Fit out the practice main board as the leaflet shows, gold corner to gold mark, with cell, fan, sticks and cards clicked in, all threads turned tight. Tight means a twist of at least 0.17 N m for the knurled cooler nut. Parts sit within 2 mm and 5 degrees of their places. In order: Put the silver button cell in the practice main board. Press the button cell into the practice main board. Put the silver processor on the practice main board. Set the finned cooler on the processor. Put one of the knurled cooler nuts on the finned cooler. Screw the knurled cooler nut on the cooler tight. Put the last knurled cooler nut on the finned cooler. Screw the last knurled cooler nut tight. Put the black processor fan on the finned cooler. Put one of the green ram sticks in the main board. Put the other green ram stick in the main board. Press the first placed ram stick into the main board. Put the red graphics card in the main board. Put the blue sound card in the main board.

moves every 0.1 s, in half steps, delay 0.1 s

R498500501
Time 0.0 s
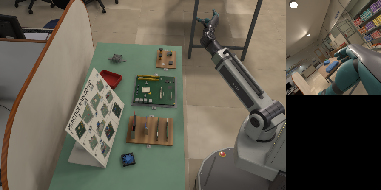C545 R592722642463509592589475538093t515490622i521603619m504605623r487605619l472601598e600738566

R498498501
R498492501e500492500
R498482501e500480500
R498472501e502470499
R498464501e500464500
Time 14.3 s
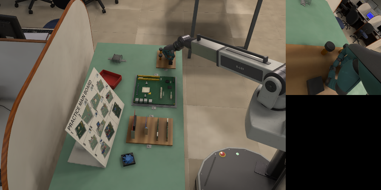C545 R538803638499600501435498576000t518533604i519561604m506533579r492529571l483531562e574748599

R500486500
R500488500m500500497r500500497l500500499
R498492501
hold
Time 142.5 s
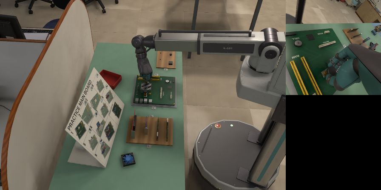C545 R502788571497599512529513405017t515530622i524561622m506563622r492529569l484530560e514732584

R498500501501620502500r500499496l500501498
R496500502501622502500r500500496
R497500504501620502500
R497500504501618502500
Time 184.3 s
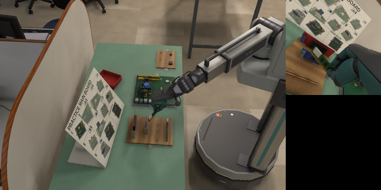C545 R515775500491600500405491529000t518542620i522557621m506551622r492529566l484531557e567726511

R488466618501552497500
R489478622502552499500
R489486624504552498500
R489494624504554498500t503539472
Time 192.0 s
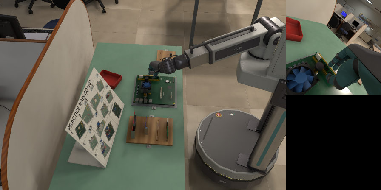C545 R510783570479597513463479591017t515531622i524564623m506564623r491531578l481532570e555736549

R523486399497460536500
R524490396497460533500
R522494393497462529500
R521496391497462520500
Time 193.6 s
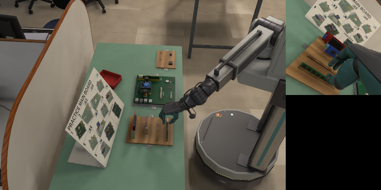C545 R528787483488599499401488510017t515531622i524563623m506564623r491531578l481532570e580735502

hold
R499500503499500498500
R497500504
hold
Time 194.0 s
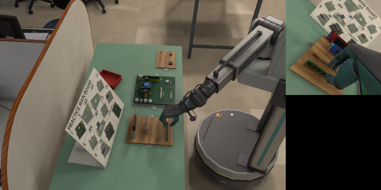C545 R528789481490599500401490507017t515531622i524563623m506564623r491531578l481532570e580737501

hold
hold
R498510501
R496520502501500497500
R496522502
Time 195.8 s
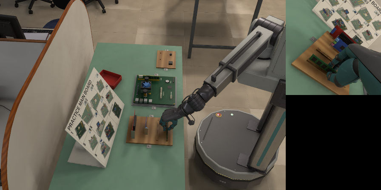C545 R528796481491600500401491507006t515537622i524559622m506558623r491531578l481532570e578743500

Rt500500499i500501500m500494500
Rt500499499i500499499
Ri500496499m500499499
Rt502521492i498491497m499491495r500499498l501500499
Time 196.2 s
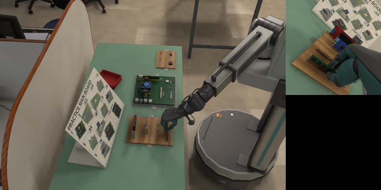C545 R528796481491600500401491507003t515536622i524556621m507553624r491531578l481532570e578743500

R498492501t506538479i496483493m498483489r500499496l502499496
R498478501t509547467i495478490m497476484
R497462511498496501500t509544467i495478489m497475483r500499496l502499496
R494446526500490500500r500499496l501499496
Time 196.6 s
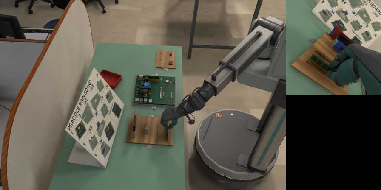C545 R528793481491600500401491507000t515541622i523553621m506553623r491530575l483531566e578742500

R489440551499478498500t508543468r500499496
R483442577499464498500i495477488r500499496l501500496
R480450597499456498500r500499496l501500496
R479462604500456500500
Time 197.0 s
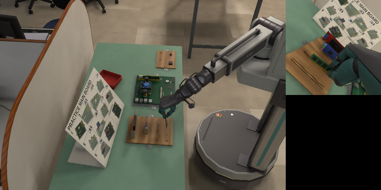C545 R525781494492600498401492487000t515541621i523553621m506553623r492529571l483531562e577732514

R477470610500454500500r500499496l500500497
R477476613500454500500r500499496
R477482610500454500500
R477486613500454500500r500500496l500500499
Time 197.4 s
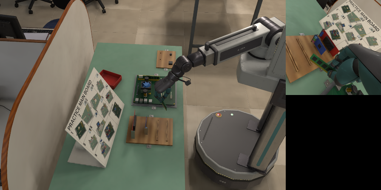C545 R520776517493600495411492456000t515541621i523553621m506553623r492528567l483531558e571726541

R477490613500454500500
R475494614500452500500
R476498611500452500500
R476502611498454501500
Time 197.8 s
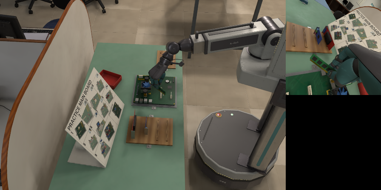C545 R515774540495600493431492428000t515541621i523553621m506553623r492528565l483531557e561724566

R475508614498454501500
R477512613498452501500
R476518611501452502500
R477524610501452502500
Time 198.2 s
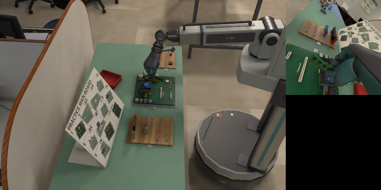C545 R510775564496599490459489409000t515541621i523553621m506553623r492528565l483531557e547726591

R479536604498452501500
R480546593498454501500
R483552570500462500500
R491552543502476499500
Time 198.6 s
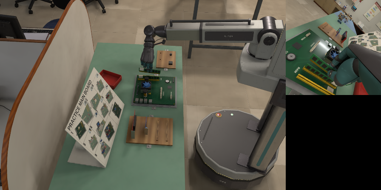C545 R505783584498599488492487401000t515541621i523553621m506553623r492528565l483531557e531733611

R497538520502488499500
R499518507t507542469r500501498
hold
R500500500
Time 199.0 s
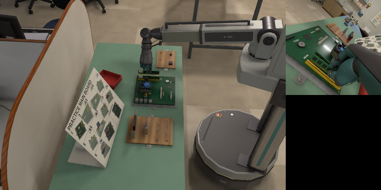C545 R505790588499599488500488401000t515541621i523553621m506553623r492528564l483531557e525739616

hold
hold
R501506502502504499500
R503512501503508496500
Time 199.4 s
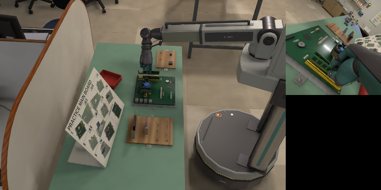C545 R505790588499599488500488401000t515541621i523553621m506553623r492529564l483531557e525739616

R503516501503508496500
R501516502
R499514503
R499512503
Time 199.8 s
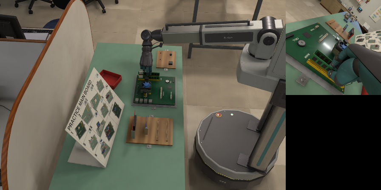C545 R505793588500599490495490401000t515541621i523553621m506553623r492529564l483531557e527742615

hold
R501502502
hold
hold
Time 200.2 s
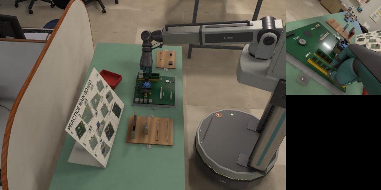C545 R505795588500599490495490401000t515541621i523553621m506553623r492529564l483531557e526743615

R499506503
R501512502
R501518502
R498522501
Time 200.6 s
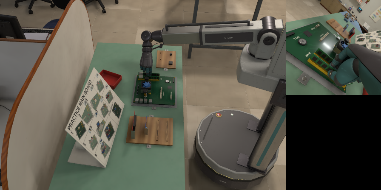C545 R505795588500599490495490401000t515541621i523553621m506553623r492529564l483531557e526743615

R498528501t509543467i495478489
R499532503
R499532503
hold
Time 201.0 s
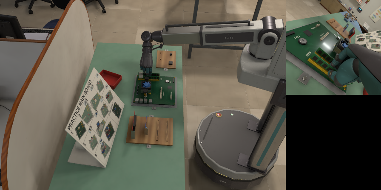C545 R505795588500599490495490401000t515541621i523553621m506553623r492529564l483531557e526744615

R500530500
R500528500
R500518500
R500508500
R500500500
R500494500
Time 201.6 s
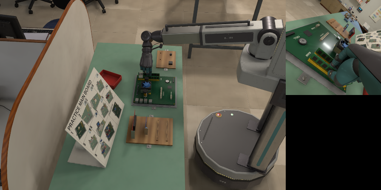C545 R505795588500599490495490401000t515541621i523553621m506553623r492529564l483531557e526744615

R500494500
R500494500500500500500
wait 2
Rt504525487i497489496m499487493r500500499
Rt500501500i500501500m500501500r500499500
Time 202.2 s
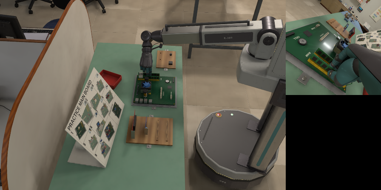C545 R505795588500600490495490401000t515541621i523553621m506553623r492529564l483531557e526743615

Rt500499500r499500500
Ri501501500m503501500r500501500
Rt500501499i500501500m501501500r500501500
Rt500501499
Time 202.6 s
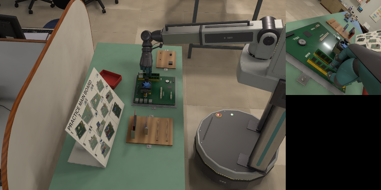C545 R505794588500600490495490401002t515537622i523555621m506554623r492529565l483531557e526743615

Rt500497499i500504501m500505500
Rt500493499i501508501m500508499r500500505l500500502
Rt500490500i501512502m500511500r500499506l500501509
Rt500490501i500512501m500513500r499501509l500500507
Rt500494500i500507500m500514501r499502508l500501507
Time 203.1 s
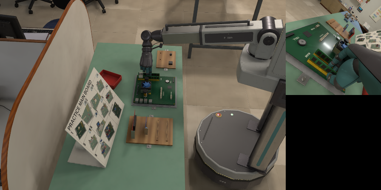C545 R505794588500600490495490401014t515531621i524562623m506558621r492529569l483531559e526742615

R500500500t500498501i500503500m501515502l499501504
Rm501515502r500502504l500501506
Ri500503500m501514503r500501502l500501505
Rm501515503
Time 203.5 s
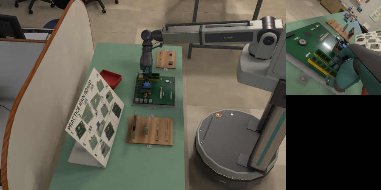C545 R505794589500600490495490401025t515526622i523568623m506564620r491531577l482532567e527742616

Rm501515504
R500490496m501516504
R500472496i501502501m501517505
R497458486502504499500
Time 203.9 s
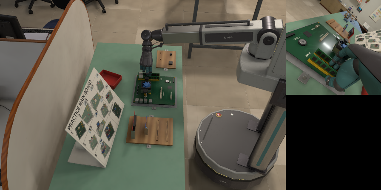C545 R505794589500599490495490401026t515526622i523569622m506566621r491532578l482532570e527742616

R495454469501512497500m500513503
R488458445501526497500i500499500m499500500
R483468418503538496500m499490498
R478476400503546496500m500489498
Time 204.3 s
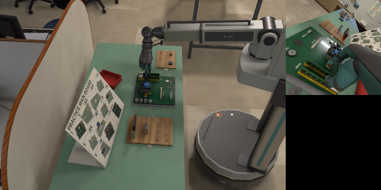C545 R504784582501600491485491402034t515526622i524570623m507581625r491532578l482532570e528734609

R478480392503548496500m500492499
R478482392502548499500
R477486390502548499500
R476488388502548499500
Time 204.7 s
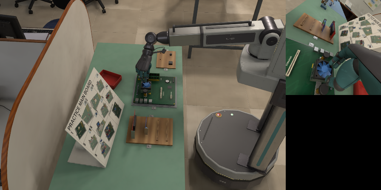C545 R499780559501600493453494412028t515526622i524570623m506570623r491532578l482532570e534729588

R474488389502548499500
R475490391502546499500
R475492391502546499500
R476494388503548501500
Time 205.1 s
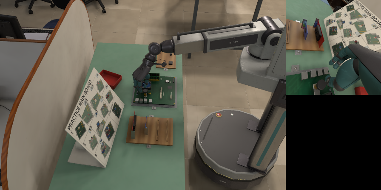C545 R495777536501600495426497433028t515526622i524570623m506569623r491532578l482532570e537726564

R477496390503548501500
R474498389503548501500
R475500391503548501500
R476502392502548499500
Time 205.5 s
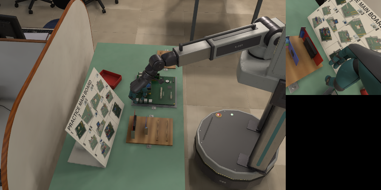C545 R490776512500600497407499463028t515526622i524570623m506569623r491532578l482532570e538725536

R476506397502550499500
R479512414501546502500
R486518437501536502500
R492516464501524502500
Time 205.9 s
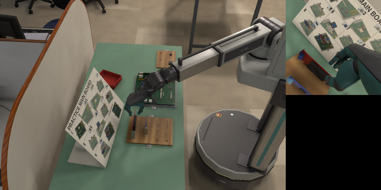C545 R485778490500600498400500497028t515526622i524570623m506569623r491532578l482532570e535726508

R495508487
hold
hold
hold
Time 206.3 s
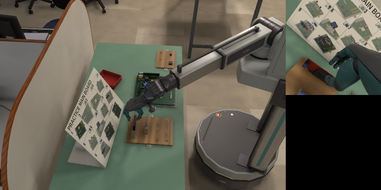C545 R484780485499600499400499508028t515526622i524570623m506569623r491532578l482532570e534728500

R502512504499500503500
R506524506500500504500
R505526504
R502524504
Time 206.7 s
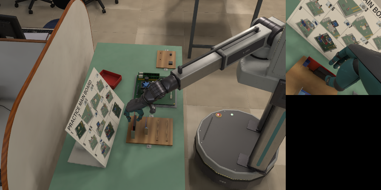C545 R485783485497600499400497507028t515526622i524570623m506569623r491532578l482532570e535731501

R499524503
R499522503
R499514503
hold
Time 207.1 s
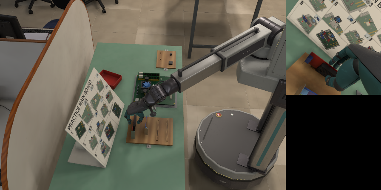C545 R485788485497600499400497507028t515526622i524570623m506569623r491532578l482532570e536735501

hold
hold
Rt500505500i500495500m500495500
Rt500506500i500493500m500494500
Rt500506499i500493499m500494499
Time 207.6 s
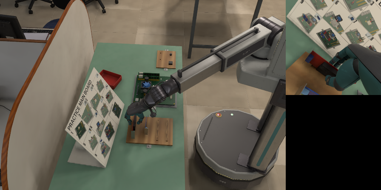C545 R485789485497600499400497507024t515528623i524567623m506567623r491532578l482532570e536736501

Rt500506500i500493499m500494500
Rt500505500m500494500
Rt500504500m500495500
Rt500500499i499497500m500494500
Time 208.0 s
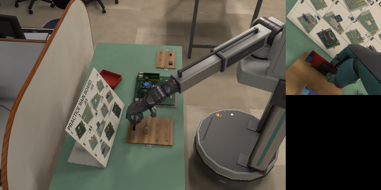C545 R485789485497600499400497507011t515534622i524560622m506560623r491532578l482532570e536736501

Ri499495499m500499499
Rt500502499i500499500m500498499
Rt503521492i498492498m499490495r500499498l500500499
Rt506538480i497483494m499481490r500499496l501499497
Rt508547468i495475489m498474484l502499496
